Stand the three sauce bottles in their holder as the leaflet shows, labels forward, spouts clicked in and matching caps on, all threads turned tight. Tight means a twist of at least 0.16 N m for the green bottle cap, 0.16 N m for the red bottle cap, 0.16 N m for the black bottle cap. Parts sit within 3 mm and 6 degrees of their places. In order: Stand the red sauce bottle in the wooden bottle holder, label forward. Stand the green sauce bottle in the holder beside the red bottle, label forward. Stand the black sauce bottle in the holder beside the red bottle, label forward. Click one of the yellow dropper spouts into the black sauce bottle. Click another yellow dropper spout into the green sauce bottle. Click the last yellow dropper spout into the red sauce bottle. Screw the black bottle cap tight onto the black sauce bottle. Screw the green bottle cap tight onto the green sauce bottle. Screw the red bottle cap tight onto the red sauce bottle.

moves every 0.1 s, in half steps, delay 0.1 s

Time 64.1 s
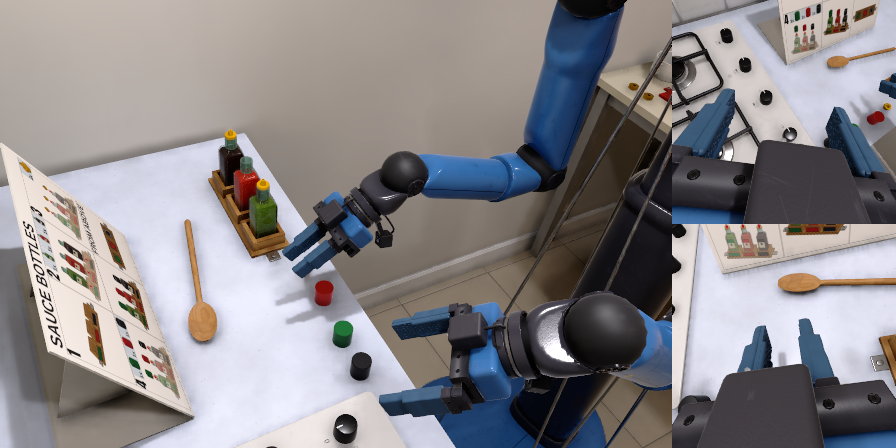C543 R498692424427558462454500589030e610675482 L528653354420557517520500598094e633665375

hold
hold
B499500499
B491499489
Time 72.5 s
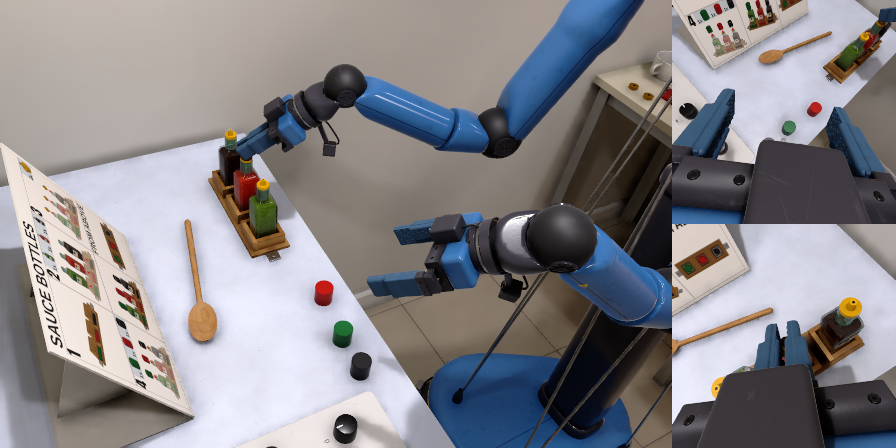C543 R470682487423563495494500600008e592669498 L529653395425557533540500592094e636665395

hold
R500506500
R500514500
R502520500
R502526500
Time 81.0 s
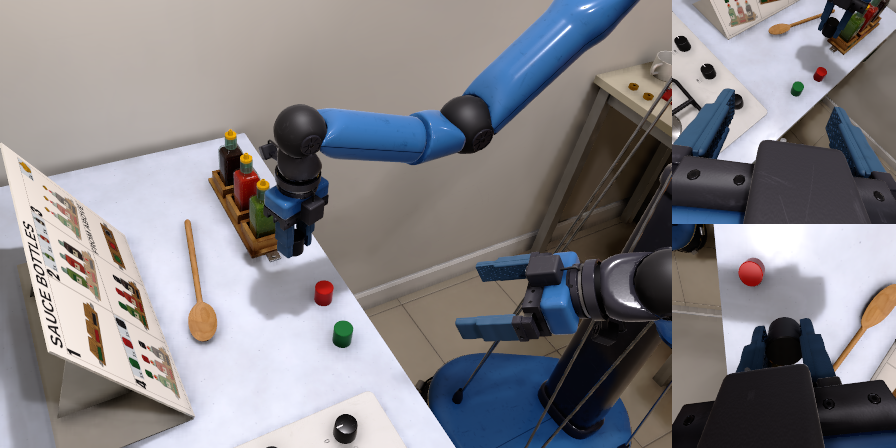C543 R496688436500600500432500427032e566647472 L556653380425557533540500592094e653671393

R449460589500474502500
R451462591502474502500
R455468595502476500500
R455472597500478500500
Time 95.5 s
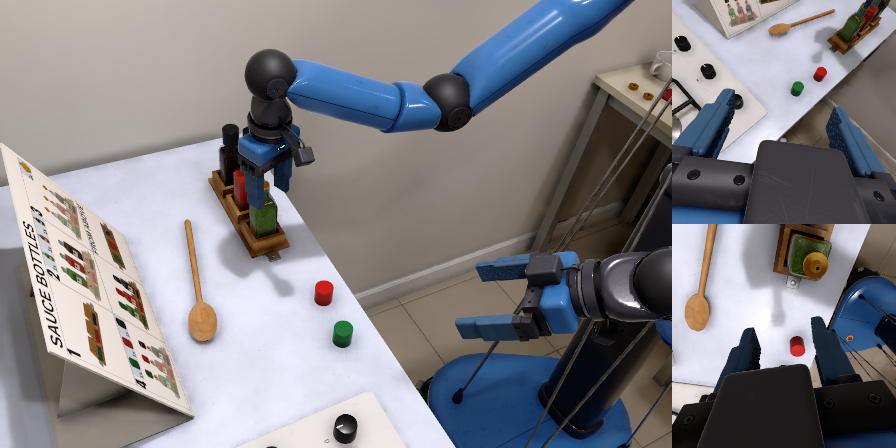C543 R487680452500600500558500582053e559643478 L556653380425557533540500592094e653671393

R537518443500416498500
R539520443498418500500
R541522443498418500500
R543522445500418500500
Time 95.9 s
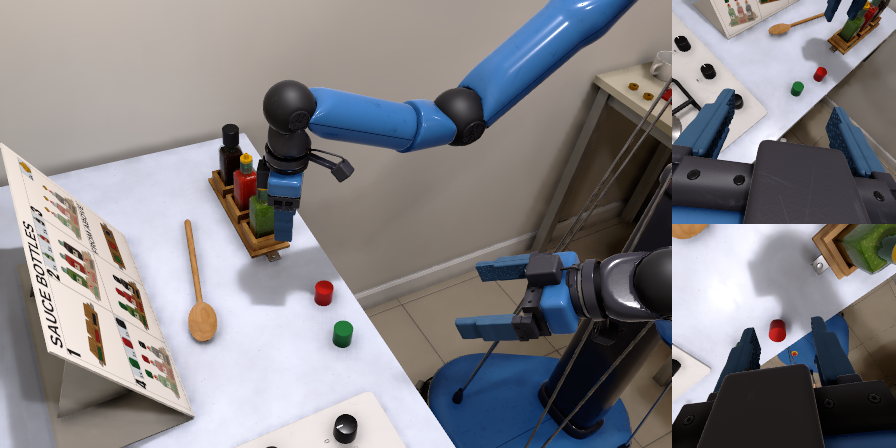C543 R495684439500600500497500600053e565646472 L556653380425557533540500592094e653671393

R545524447500418500500
R547528449500418500500
R549532449500420500500
R549538451500422500500
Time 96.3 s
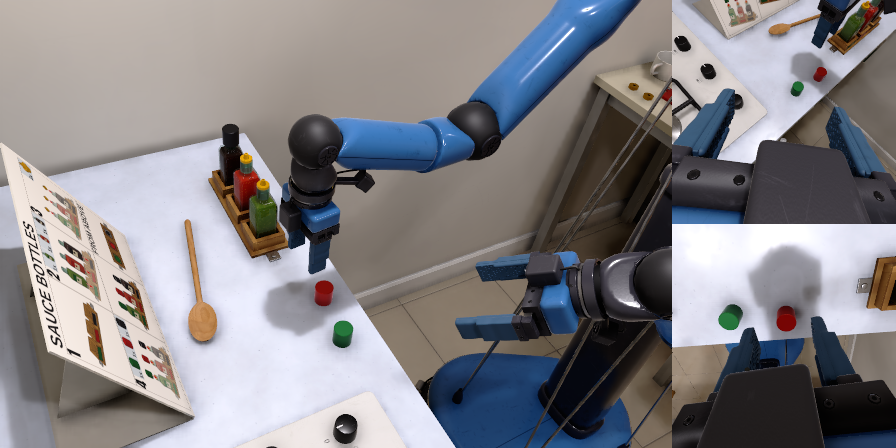C543 R505690427500600500439500579053e571649468 L556653380425557533540500592094e653671393

R549540453500424500500
R551546455500426500500
R547548457498432500500
R536546469498450500500
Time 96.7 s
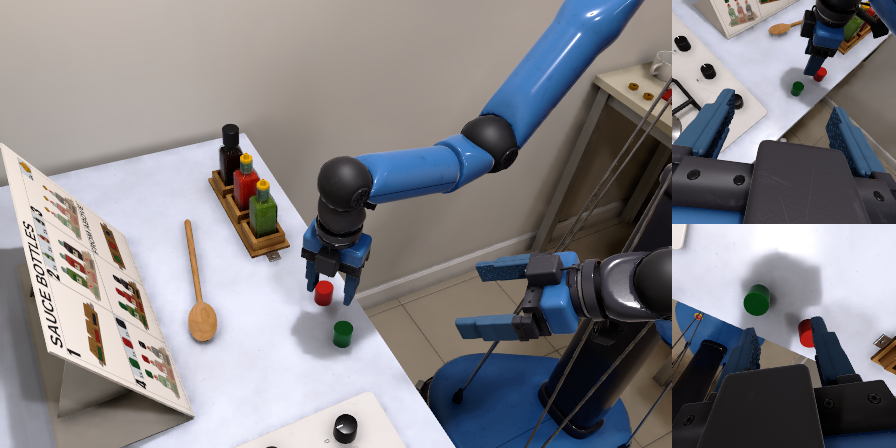C543 R516699416500600501405500532053e578653464 L556653380425557533540500592094e653671393

R524540480500468500500
R510524490500484500500
hold
R500498500
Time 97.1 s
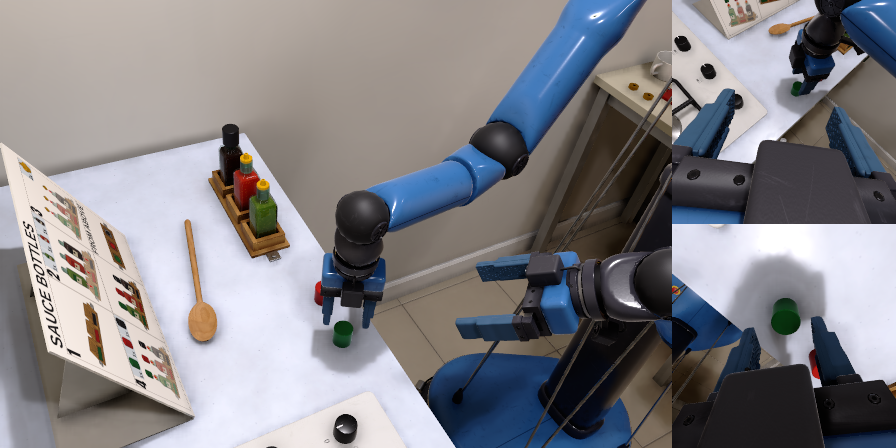C543 R521707411500600500400500505053e581654463 L556653380425557533540500592094e653671393

hold
R500504502
R500526502
R500550502500500500491
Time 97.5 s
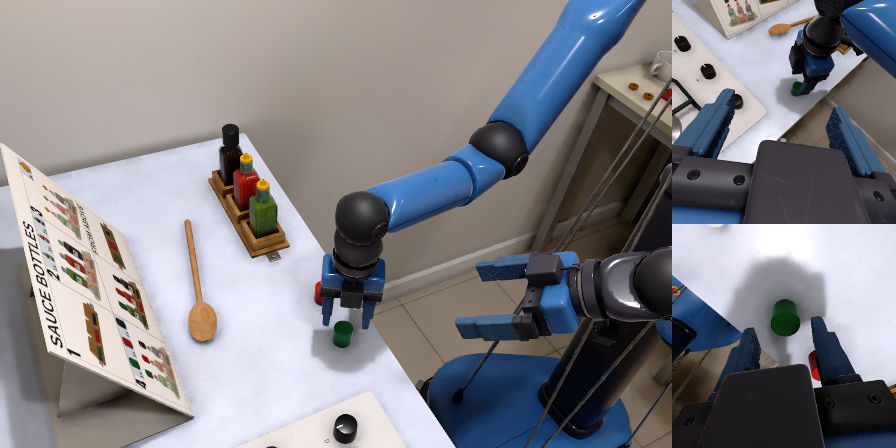C543 R521708411500600500400500505053e581654463 L556653380425557533540500592094e653671393

R500556500
R498546500
R500526500
hold
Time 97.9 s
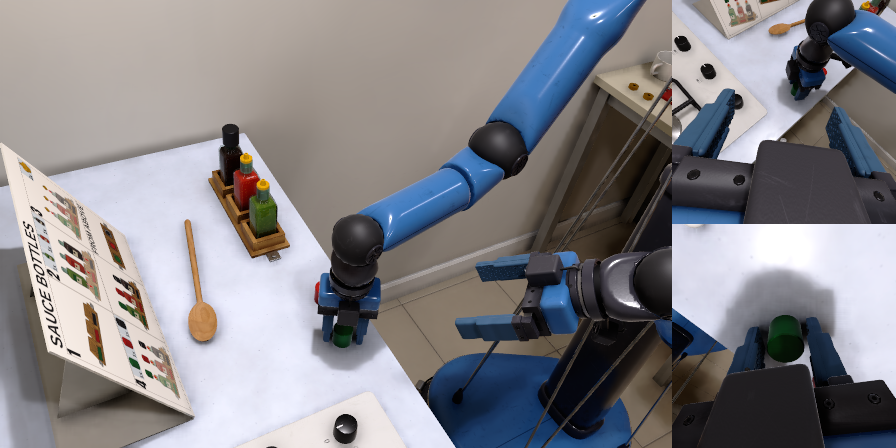C543 R521719411500600500400500505044e581654463 L556653380425557533540500592094e653671393

hold
R500498500500500500460
R500498500500500500460
R500498500500500500468
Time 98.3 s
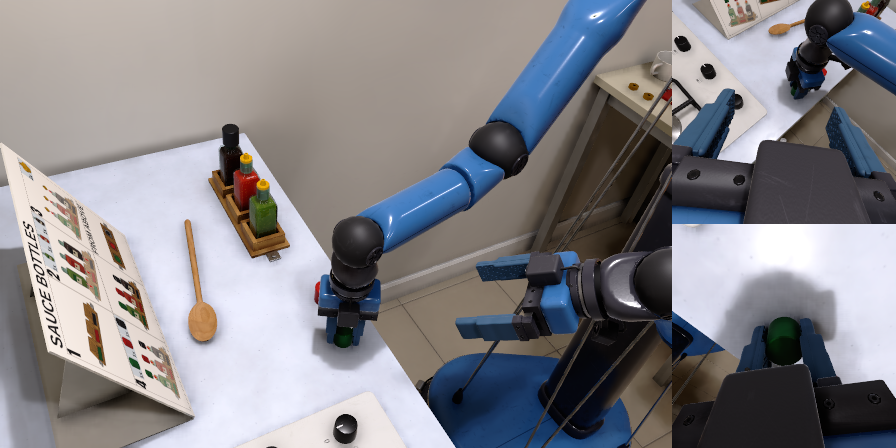C543 R521719411500600500400500505032e581654463 L556653380425557533540500592094e653671393

hold
hold
hold
R498466502500496500500
R492434504500488500500
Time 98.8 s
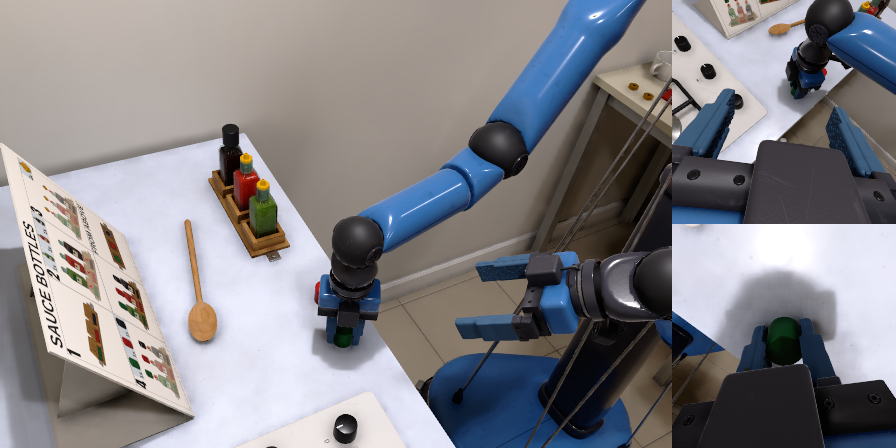C543 R521719411500600500400500504032e581654463 L556653380425557533540500592094e653671393

R476424516500466500500
R458430529500442498500
R443440541500432498500
R437448547500430500500
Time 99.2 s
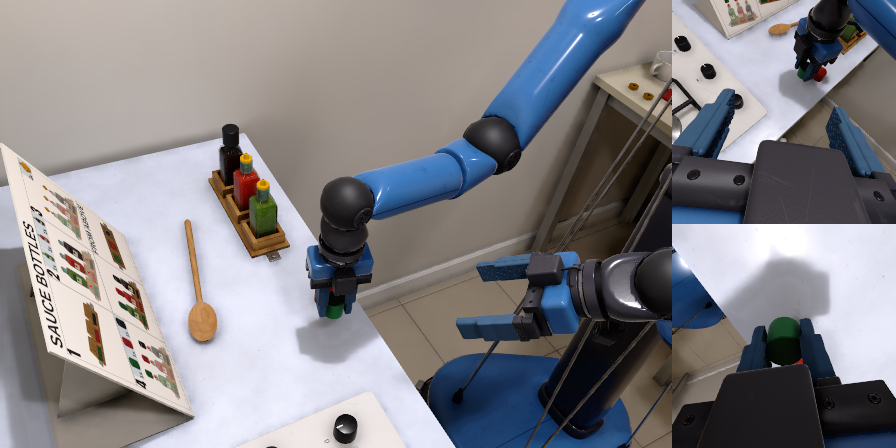C543 R514703415500600499404500473032e578653464 L556653380425557533540500592094e653671393

R435454549500430502500
R433456551500430502500
R433460551502430500500
R435462555502430500500
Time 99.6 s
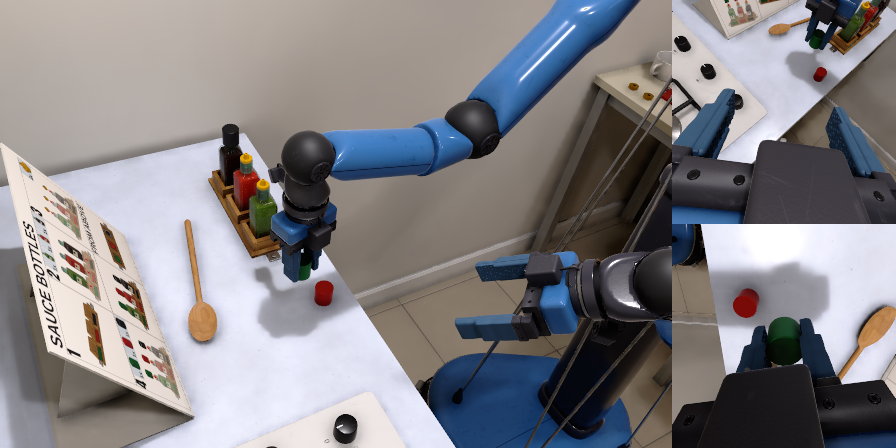C543 R500693427500600499431500427032e569647467 L556653380425557533540500592094e653671393

R441462567500436500500
R451462583500442502500
R463464595500450502500
R472466604500458500500
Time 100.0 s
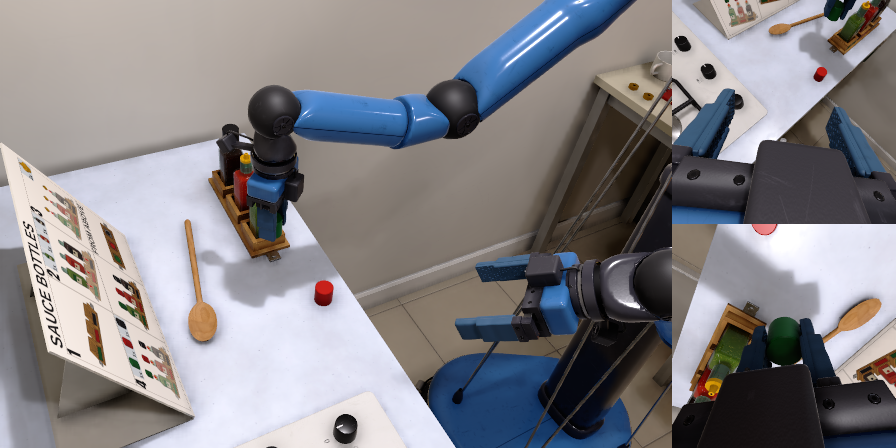C543 R488685443500600500472500404032e560641472 L556653380425557533540500592094e653671393

R480470604500464500500
R485478598500470500500
R489494576502478500500
R493508550502486500500
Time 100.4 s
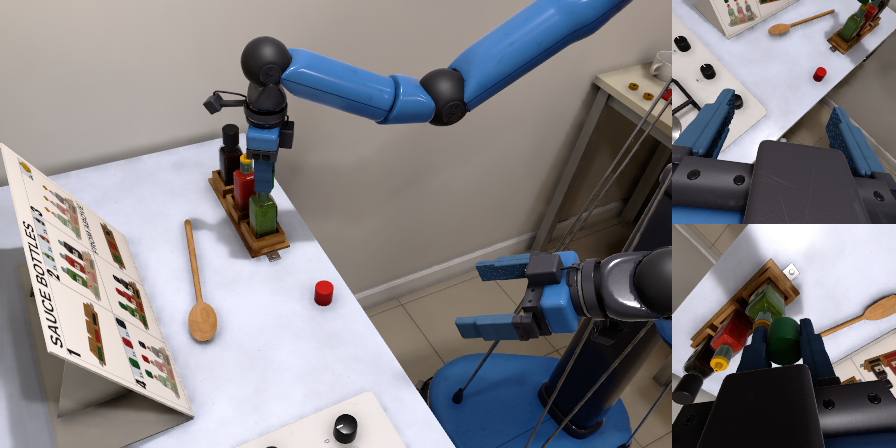C543 R483679465500600499497499400032e558643483 L556653381425557533540500592094e653671393

R498508524
R498502506500498500500
hold
hold
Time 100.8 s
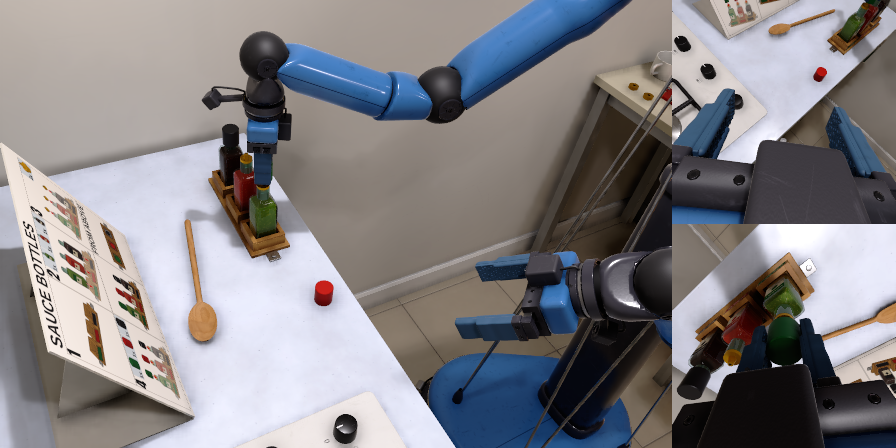C543 R482681469500600500502500400032e558643486 L556653380425557533540500592094e653671393

R502514500
R502528500
R500536500
R500534500
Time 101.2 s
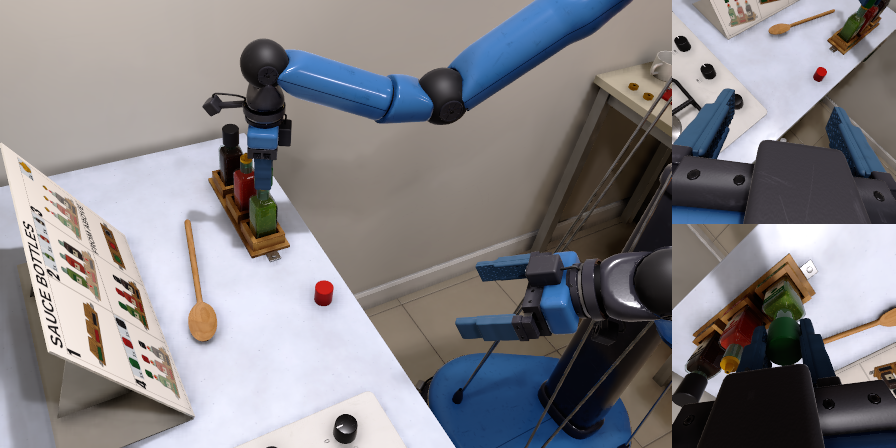C543 R482686469500600500501500400032e558644486 L556653381425557533540500592094e653671393

R500520500
hold
hold
hold
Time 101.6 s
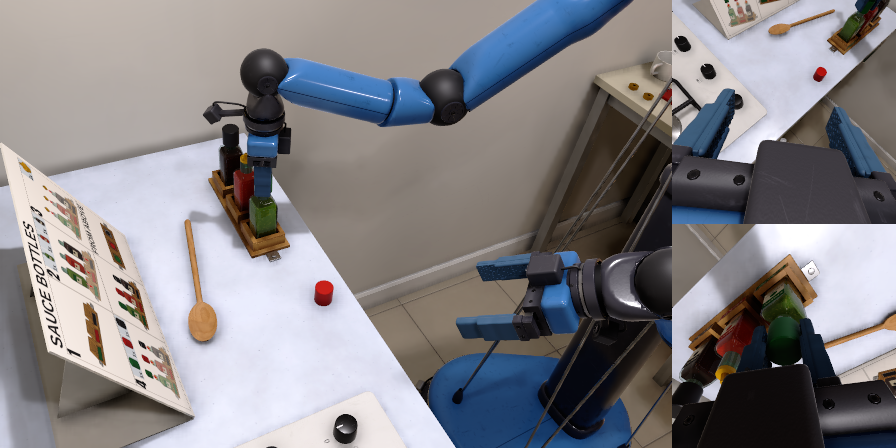C543 R482688469500600500501500400032e559645487 L556653380425557533540500592094e653671393

R500504500500546500500
R500502500500594500500
R500502500500610500500
R500502500500610500500
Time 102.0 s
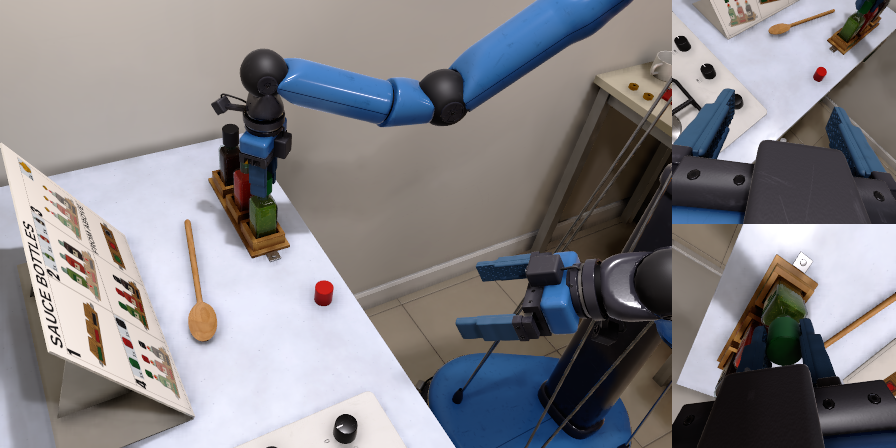C543 R482688469500600500449500414032e559645486 L556653380425557533540500592094e653671393

R500504500500612500500
R500504500500612500500
R500504500500612500500
R500504500500612500500
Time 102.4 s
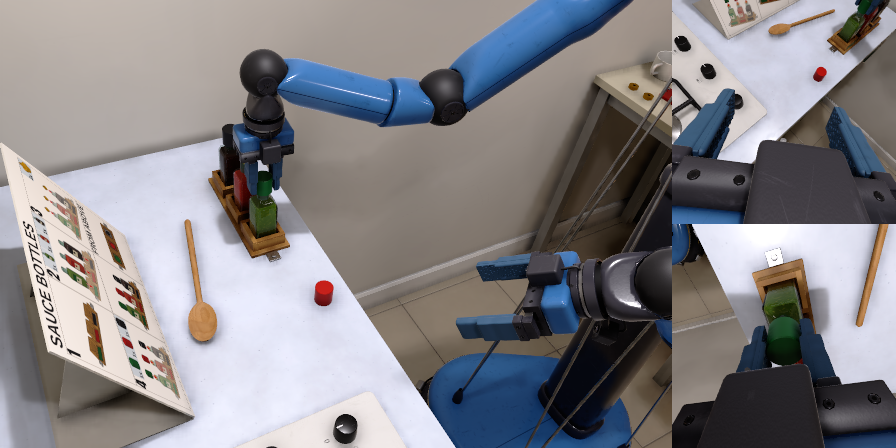C543 R482688469500600500402500481032e559645486 L556653380425557533540500592094e653671393

R500504502500610500500
R500504502500610500500
R502504502500612500500
R502504502500612500500
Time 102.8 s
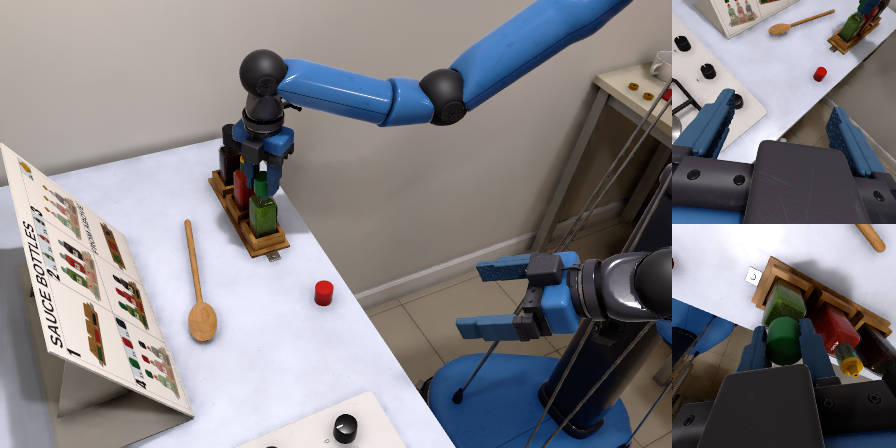C543 R482688469500600500414500551032e559645487 L556653380425557533540500592094e653671393

R502504502500612500500
R500504500500612500500
R502504500500612500500
R502504500500612500500
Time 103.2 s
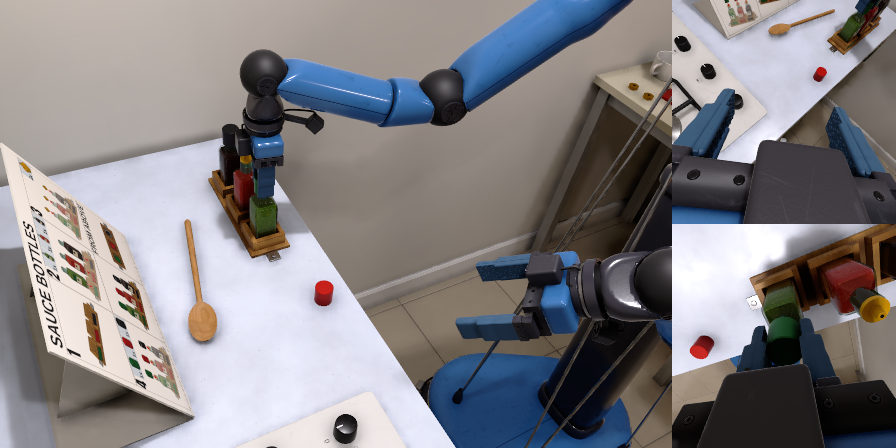C543 R482688469500600500481500598032e559645487 L556653380425557533540500592094e653671393

R502504500500612500500
R502504500500612500500
R502504500500610500500
R502504500500612498500
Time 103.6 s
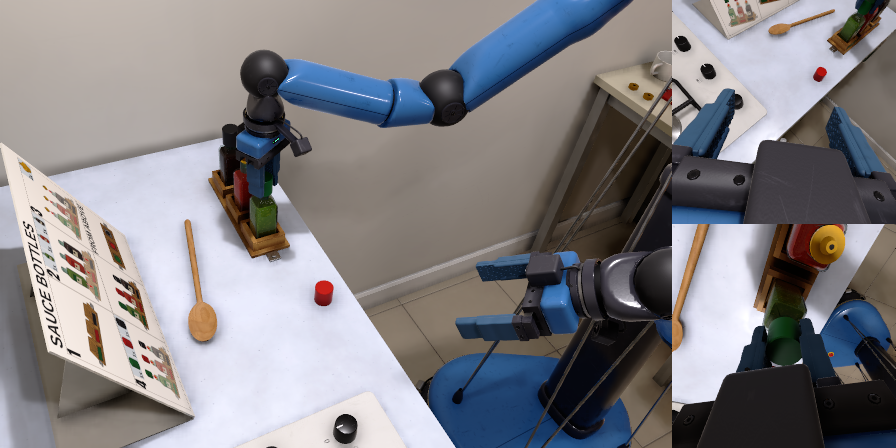C543 R482688469500600500560500580032e559645487 L556653380425557533540500592094e653671393

R502504500500612498500
R502504500500612500500
R502504500500612500500
R502504500500612500500
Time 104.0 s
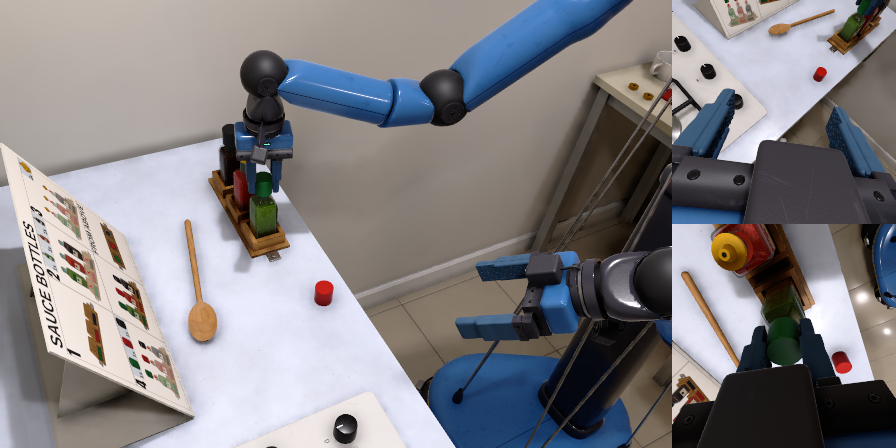C543 R482689469500600500600500508032e559645487 L556653381425557533540500592094e653671393

R502504500500612500500
R502504500500612500500
R502504498500612500500
R502504498500604500500
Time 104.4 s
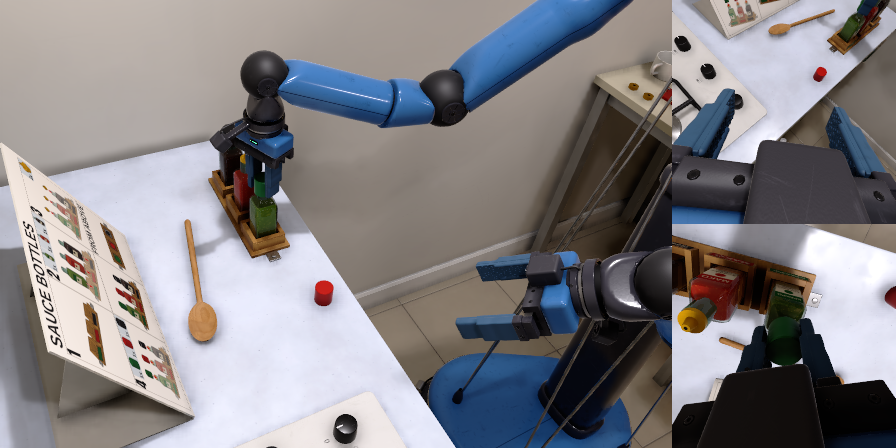C543 R482689469500600500572500431032e559645487 L556653380425557533540500592094e653671393

R502504500498564498500
R500504500498522498500
R502504500500504500500
R502504498
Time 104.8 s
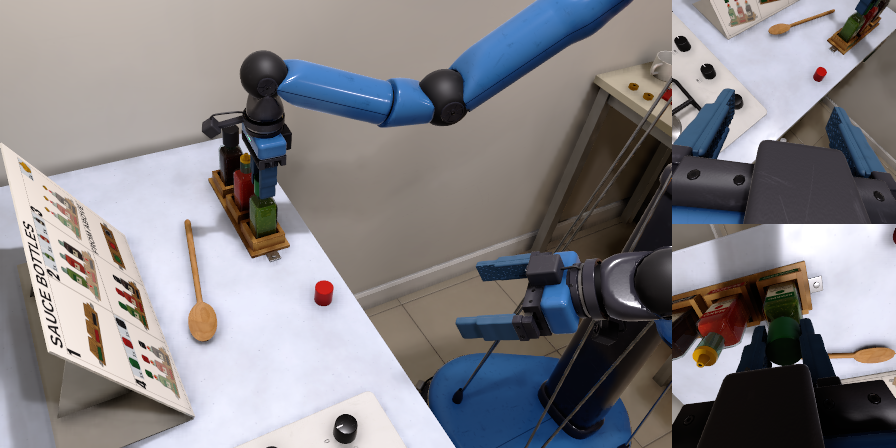C543 R482689469500600500541500409032e559645487 L556653380425557533540500592094e653671393

hold
R500504500500500498512
hold
hold
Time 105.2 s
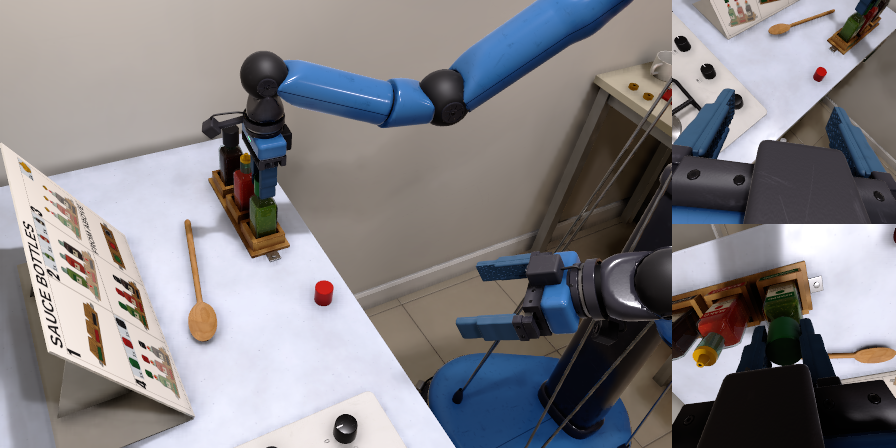C543 R482689469500600500541500409033e559645486 L556653381425557533540500592094e653671393

hold
R500498500500492500500
R502496500500452500500
R502494500498410500500
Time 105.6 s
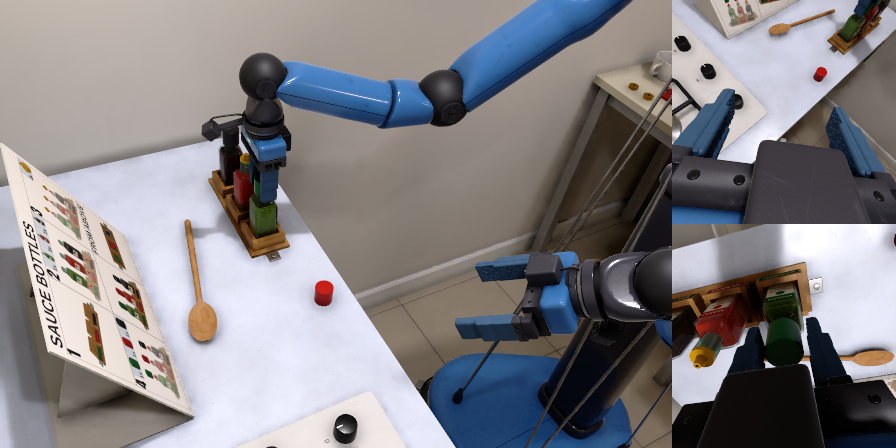C543 R482689469500600500547500412044e559645487 L556653380425557533540500592094e653671393

R500496500498390500500
R500498500500386500500
R500500500500386500500
R500500500500386500500
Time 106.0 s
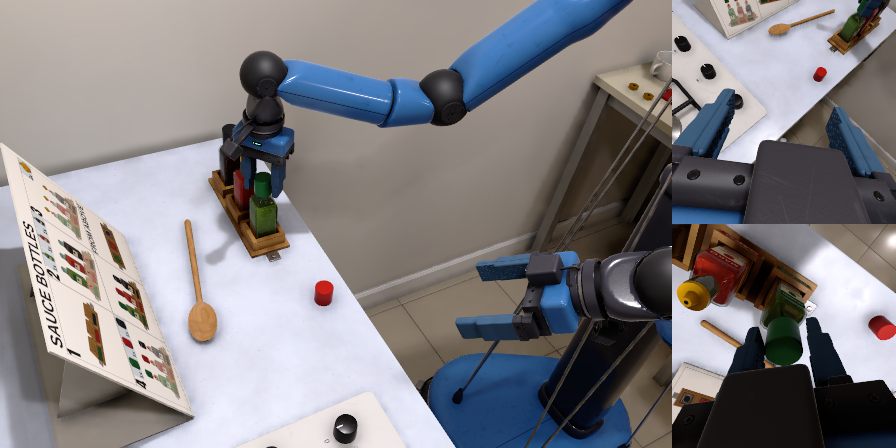C543 R483689469500600500597500475044e559645487 L556653380425557533540500592094e653671393

R500500500500386500500
R500498500500386500500
R500498500500386500500
R502500502498386500500
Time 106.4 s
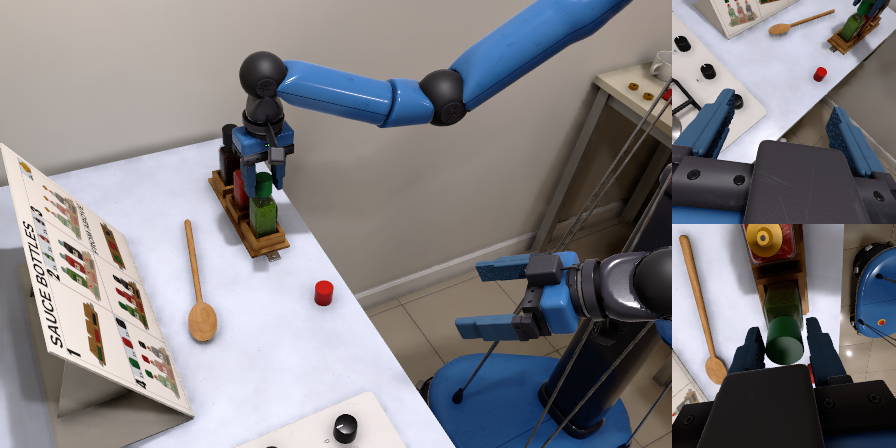C543 R482689469500600500582500558044e559645486 L556653380425557533540500592094e653671393

R502500500498386500500
R500500500500386500500
R500498500500386500500
R500498500500386500500
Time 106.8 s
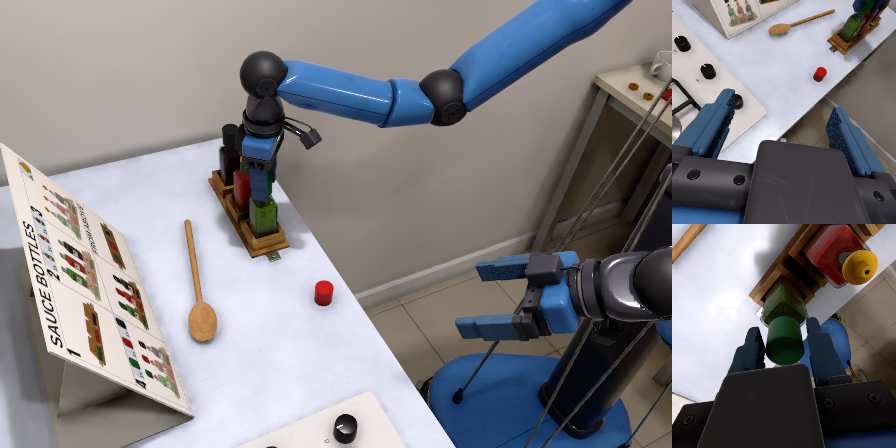C543 R482689469500600500509500600044e559645487 L556653380425557533540500592094e653671393

R500500500500386500500
R500500500500386500500
R500498500500386500500
R502498500500386500500
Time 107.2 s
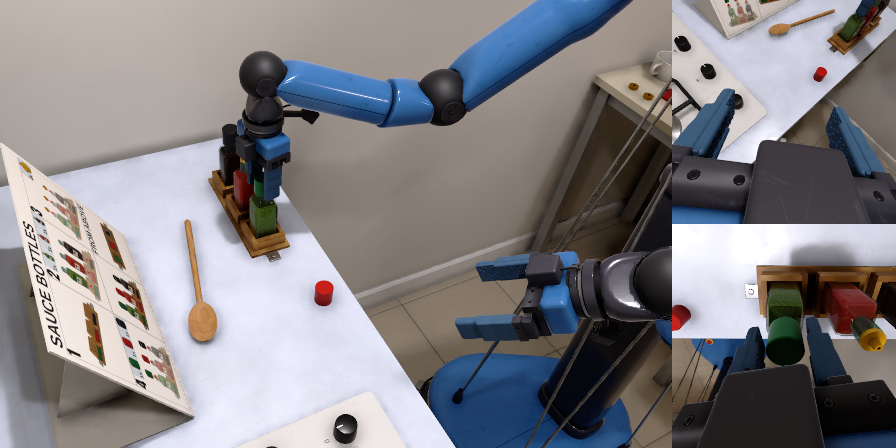C543 R482689469501600500429500571044e559645487 L556653380425557533540500592094e653671393

R502500500500386500500
R500500500500394502460
R500500500500434502460
R500500500500478500460
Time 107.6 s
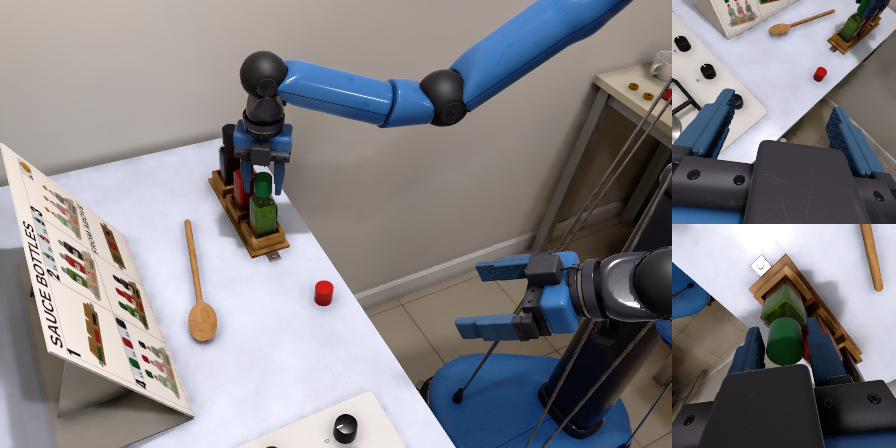C543 R482689469500600500400500499044e559645487 L556653380425557533540500592094e653671393

hold
R500498502500500500463
hold
hold
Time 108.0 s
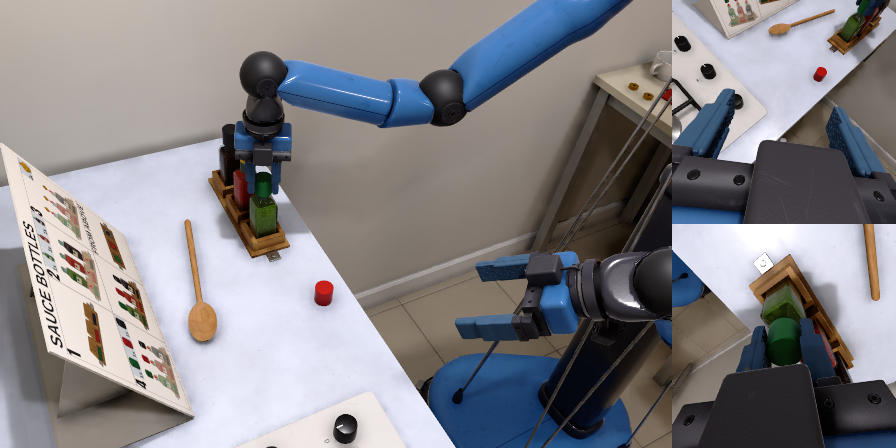C543 R482689469500600500400500495032e559645487 L556653380425557533540500592094e653671393

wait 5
R502498500
hold
R502498502
hold
hold
R502500500500546500500
R502502500500592500500
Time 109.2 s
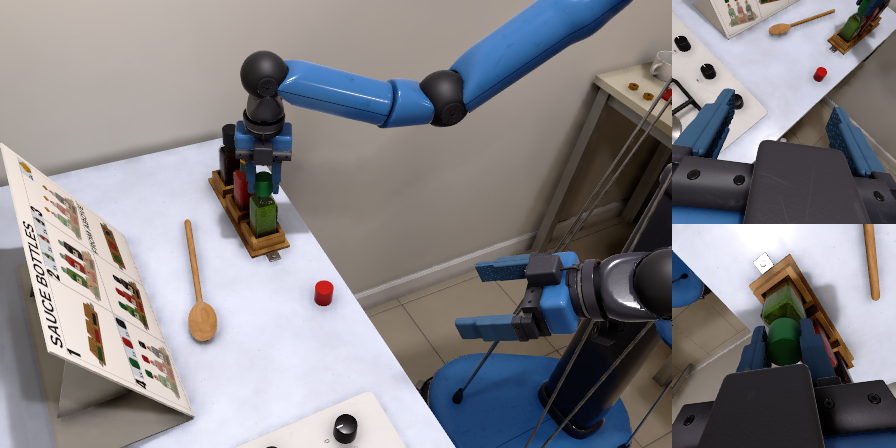C543 R482689469500600500400500499032e559645487 L556653380425557533540500592094e653671393

R502502500500606498500
R502502502500606498500
R502502502500608498500
R502502500500608498500
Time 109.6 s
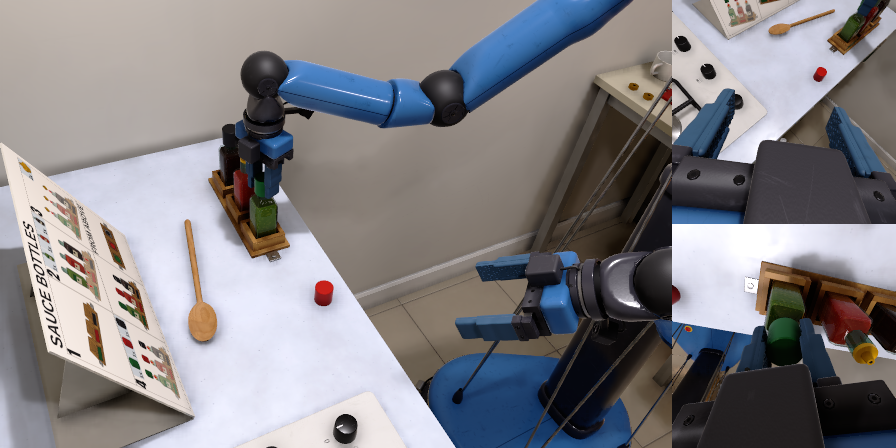C543 R482689469500600499438500578032e559645487 L556653380425557533540500592094e653671393

R502502500500608498500
R502502500500608498500
R502502500500608498500
R504502500500608498500
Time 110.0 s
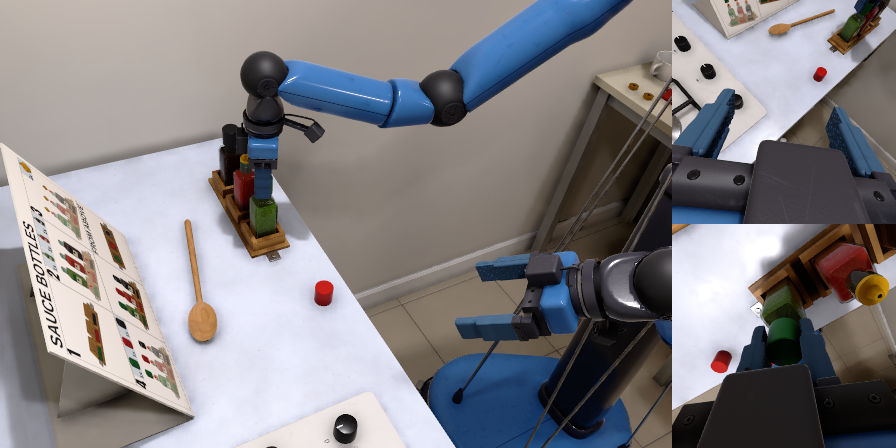C543 R482689469500600500515501599032e559645487 L556653381425557533540500592094e653671393

R504502500500608498500
R502502500500608498500
R502502500500608498500
R504502500500606498500
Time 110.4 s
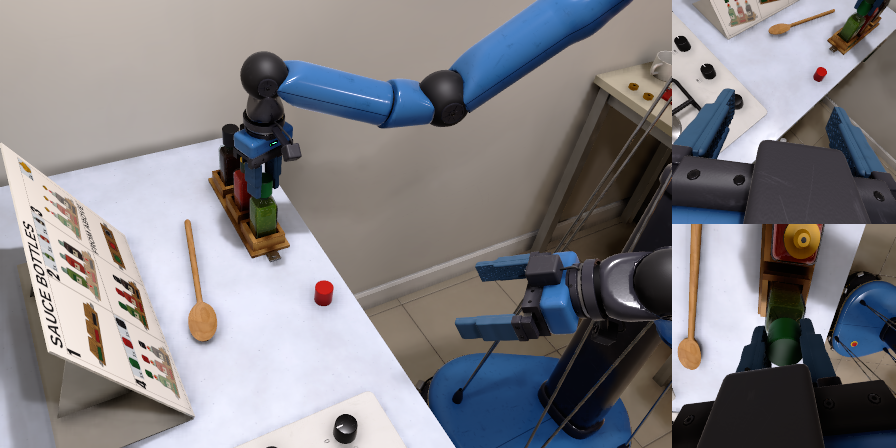C543 R482689469500600500577501564032e559645487 L556653380425557533540500592094e653671393

R504502500500608498500
R502502500500608498500
R502502500500608498500
R504502500500608498500
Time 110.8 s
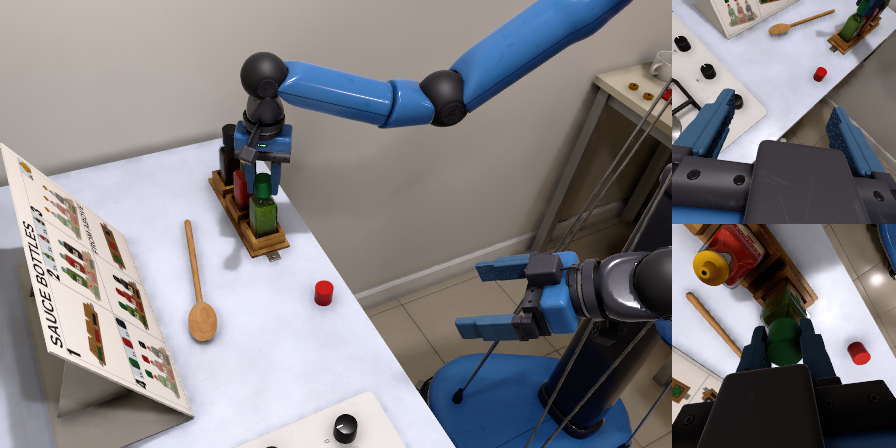C543 R482689469500600500599500488032e559645487 L556653380425557533540500592094e653671393

R504502500500608498500
R502502500500602498500
R502500500500564500500
R502500500500524500500
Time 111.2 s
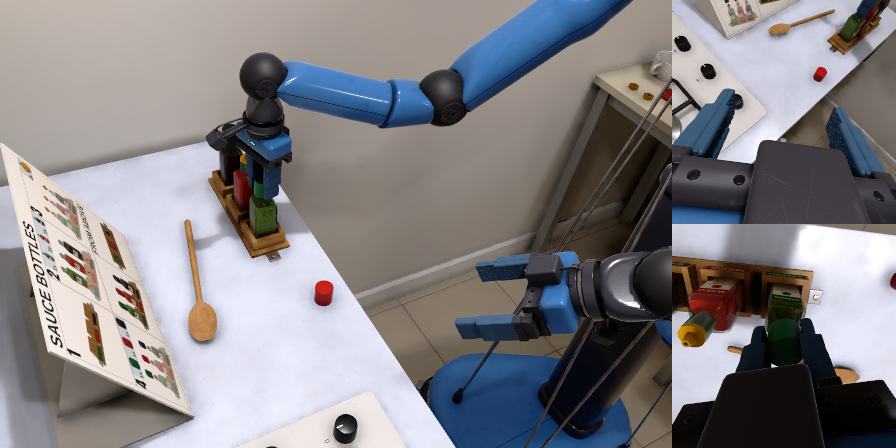C543 R482690469500600500564500423033e559645487 L556653380425557533540500592094e653671393

hold
hold
R502500500500502500518
hold
hold
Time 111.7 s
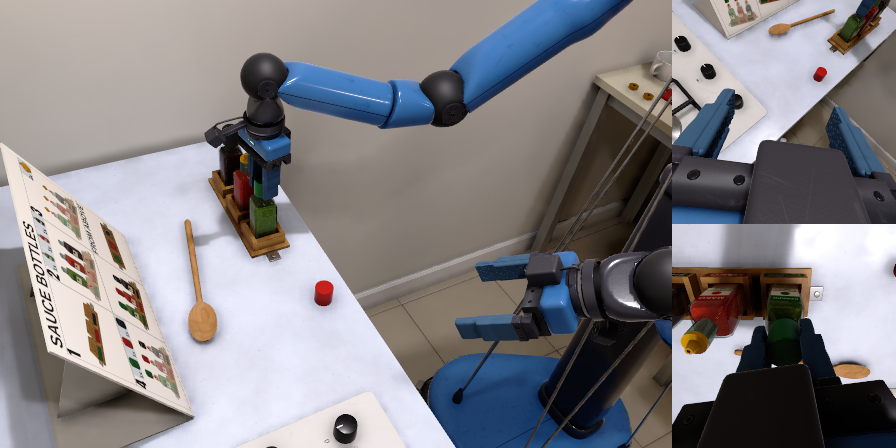C543 R482690469500600500562500422032e559645487 L556653380425557533540500592094e653671393

hold
hold
hold
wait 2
R500468500
